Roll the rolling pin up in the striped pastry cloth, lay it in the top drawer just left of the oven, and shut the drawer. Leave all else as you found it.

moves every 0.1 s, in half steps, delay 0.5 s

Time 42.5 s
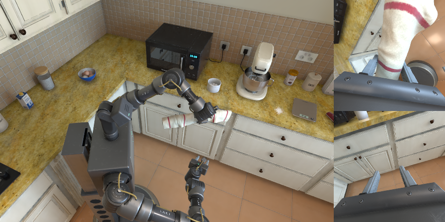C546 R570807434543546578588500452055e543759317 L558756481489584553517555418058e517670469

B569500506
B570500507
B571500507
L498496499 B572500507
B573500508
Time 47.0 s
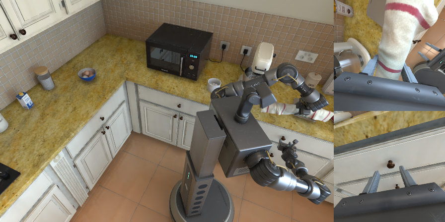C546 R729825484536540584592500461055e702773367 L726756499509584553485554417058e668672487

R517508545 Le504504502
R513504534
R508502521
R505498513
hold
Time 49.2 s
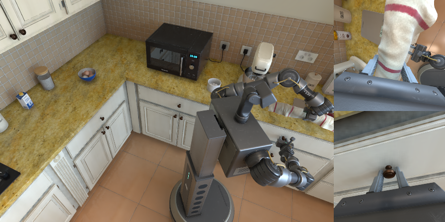C546 R736836500537537585592500460032e695780387 L736756489522584550467554423058e670676483

R460500408
R460500408
R459500405
R458500403
R457500405
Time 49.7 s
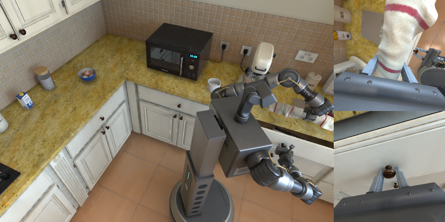C546 R728836481538537585591499459032e697781366 L736755488522584550467554423058e670676483

R459500405
R459500405
R459502405e472478420
R459502405
R459502405
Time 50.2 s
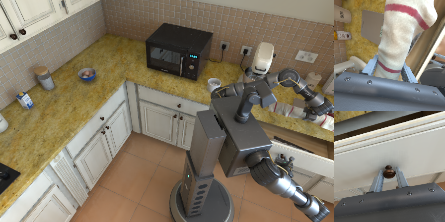C546 R717836454538537585591499460032e692779338 L736756488522584550467554423058e670676483

R459502405
R459502405
R462502413
R469502427
R475502448
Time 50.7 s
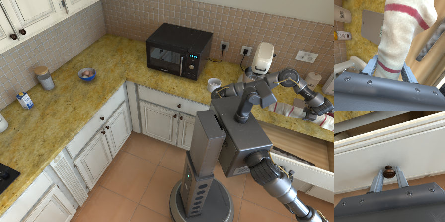C546 R707836433538537585592499460032e685776321 L736756488522584550467554423058e670676483

R483502464
R491502481
hold
hold
L486498498499500502500
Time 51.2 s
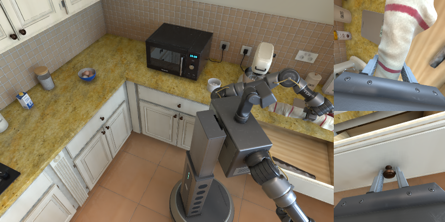C546 R698836411537537585592499460032e674770304 L735755488522584550467554423058e670676483

L470504498497500501500
L444510499495500502500
L424520499491500505500
L421534500489500504500
L431550498489500504500
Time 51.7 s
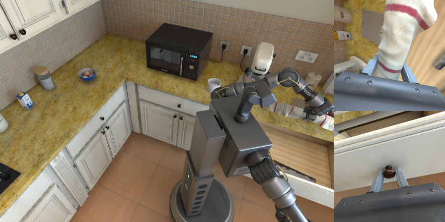C546 R696836406537537585592499460032e672768301 L735755488522584550467554423058e670676483

L453574497490500507500e515526535
Re506496501 L477592497490500507500e530548522
L493604497491500505500e537562516
L496606498492500503500e537570514
L496606498491500505500e536574513
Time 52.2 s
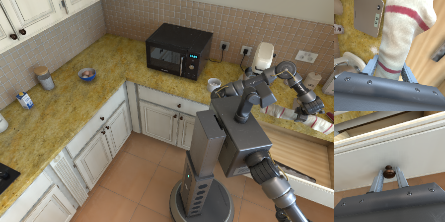C546 R696836406537537585592500460032e672768301 L721761488520587545465549420058e668671494

L497606497491498505500e536590522
L499606497492498503500e533596525
L498606499492500503500e525594522
L497598497489500504500e519596526
L495592491489500504500e514600528
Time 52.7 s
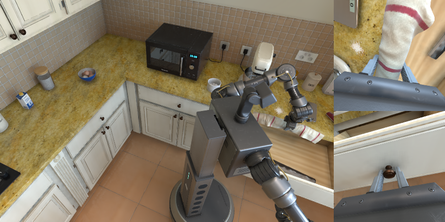C546 R696836406537537585592500460032e673768301 L715785488516591537463541416058e675684501

L495582487489500504500e508592527
L493572486489500506500e503572519
L491564481487500505500e503560514
L491560481487500505500e497562516
L493556482489500504500e494560515
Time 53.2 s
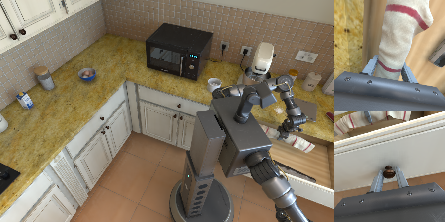C546 R696836406537537585592500460032e673768301 L715814488513595530462532413058e683709507

L492552483489500504500e494552508
L495538487492500503500e498532499
L495528491495500502500
L497514492
L497504497
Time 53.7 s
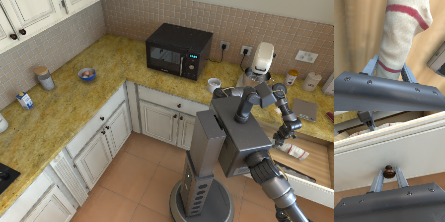C546 R696836406537537585592500460032e673768301 L713834484508598519461521410058e684729513

L499500497
L499498497499500502500
hold
hold
hold
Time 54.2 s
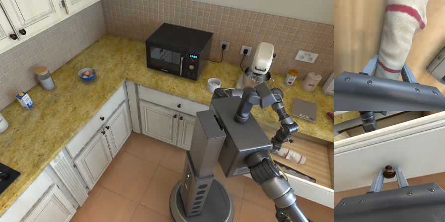C546 R696836406537537585592500460032e673768301 L712845481506599513461514409058e683739513

L500500500500500500520
hold
hold
hold
hold
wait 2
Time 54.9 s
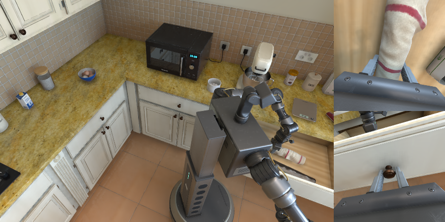C546 R696836406537537585592500460032e673768301 L712845481506599513461514409058e683739513

hold
L498494499
L498488499
L499474497
L498456495
L497436492
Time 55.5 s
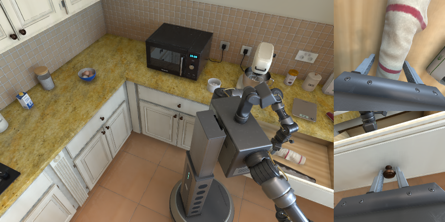C546 R696836406537537585592500460032e673768301 L712845481505599513461514409078e683739513

L495424491
L496414489
L496408489
L497404492
L498398495e492420503
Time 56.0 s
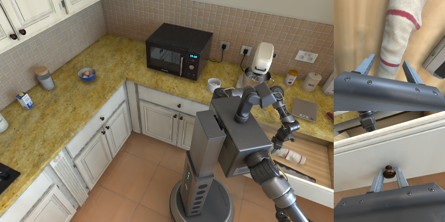C546 R696836406537537585592500460032e673768301 L711838480506599513461514409078e683735514

L499402497e487404494
L499406497e484408491
L499422497
L500444500
L500470500
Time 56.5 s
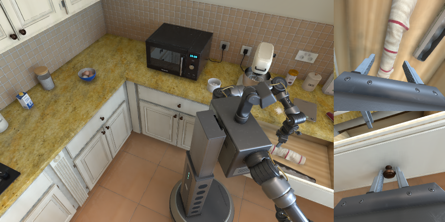C546 R696836406537537585592500460032e673768301 L710812478506599512461514409078e682714517

hold
L500498500
hold
hold
hold
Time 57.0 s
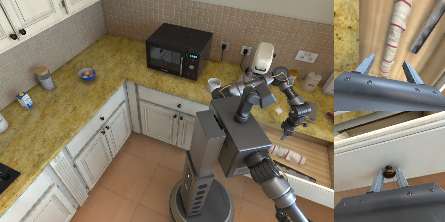C546 R696836406537537585592500460032e673768301 L710794477506599513461514409078e679700516

hold
L500502500
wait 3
R498502499
R500502504
R502502510
R507502518
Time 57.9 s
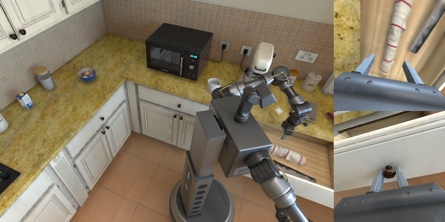C546 R696836406537537585592500460032e673768301 L710794477505599513461514409078e679699516

R511502529 L501500503
R514502537
R517502545
R520502550
R522502555
R524502559
R526500566
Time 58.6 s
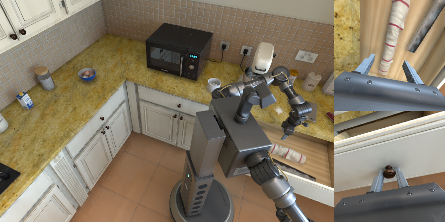C546 R697836409537537585592500460032e674769303 L710794477505599513461514409078e679699516

R529500574e537516560
R533500580e540514568
R536500588
R538500593
R541500596
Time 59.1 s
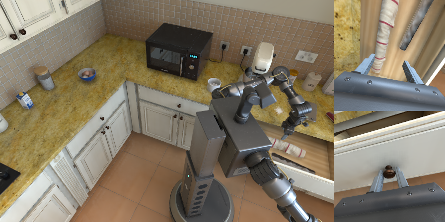C546 R704836424537537585592500460032e681774314 L710794477505599513461514409078e679699516

R541500601
R542500604
R542500604
R543500602e522502599
R541500601
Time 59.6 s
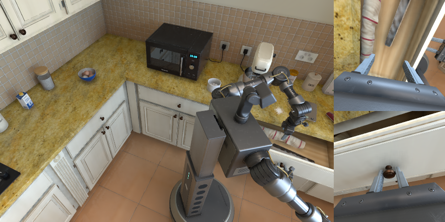C546 R712836444537537585592500460032e689777329 L710794477505599513461514409078e679699516

R542500599
R540500594
R537500586
R531500575
R526500564
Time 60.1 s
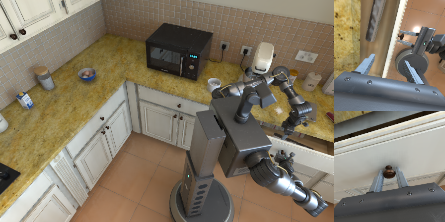C546 R724836470536537585592501461032e696780353 L710794477505599513461514409078e679699516

R520500550
R515500540
R510500526
R504500515
hold
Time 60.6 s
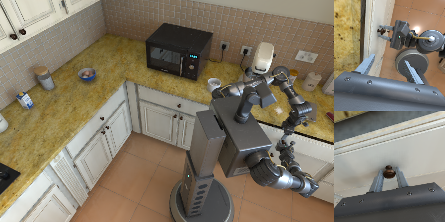C546 R733836493536537586592501461032e697780378 L710794477505599513461514409078e679699516

hold
hold
hold
hold
R500500504499500497528
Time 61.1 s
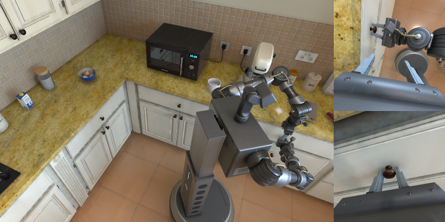C546 R736836500536537585592501461032e695779388 L710794477505599513461514409078e679699516

hold
hold
hold
hold
hold
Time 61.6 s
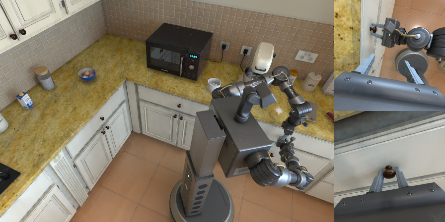C546 R737836500536538585592501461032e695779388 L710794477505599513461514409078e679699516

R499498493
R496496485
R490490469
R480486452
R474482436
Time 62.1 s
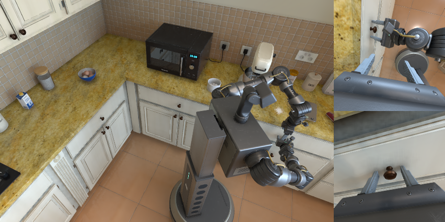C546 R736836501536538585592500461060e695779389 L710794478505599513461514409078e679699516

R470480430
R470478430
R471480433
R476484446
R482490461
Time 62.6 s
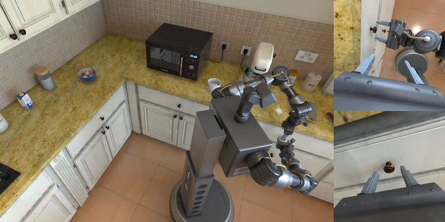C546 R733834493537538585592500460060e697779381 L710794478505599513461514409078e679699516

R490494478e504492480
hold
hold
hold
hold
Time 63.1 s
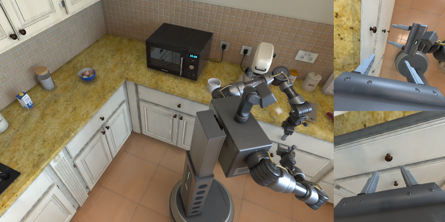C546 R726829476537537585592500460060e699777361 L710794477505599513461514409078e679699516

hold
hold
hold
R502502501
hold
R500500500
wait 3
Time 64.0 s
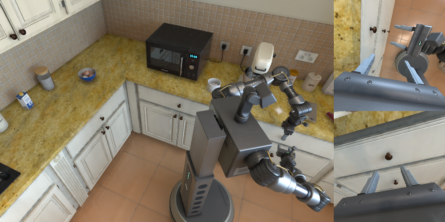C546 R725828475537537585592500461060e700775358 L710794477505599513461514409078e679699516

hold
hold
hold
hold
hold
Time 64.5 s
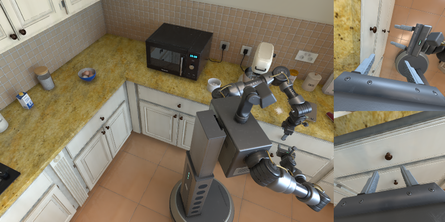C546 R726829475537537585592500461060e700775358 L710794477505599513461514409078e679699516

hold
hold
hold
hold
hold
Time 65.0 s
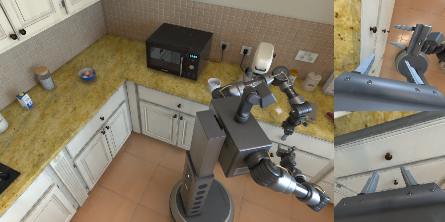C546 R726829475537537585592500461060e700775358 L710794477505599513461514409078e679699516

done
